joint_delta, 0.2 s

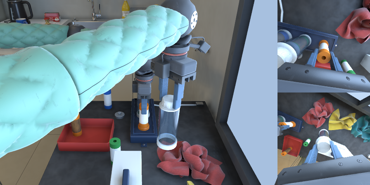R joints 103 35 -94 87 -80 94 -160, 874 -160 1103, 0 0 -100, 52 -86 0, 41. L joints 79 34 -81 93 81 -93 53, 838 104 911, 0 -1 -100, -9 -100 1, 37. Torso joints 633. Camera 743 -679 1416, 8 87 -48, 100 -9 0

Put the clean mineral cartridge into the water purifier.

R500500500500500500500490 L499498500497502498498515
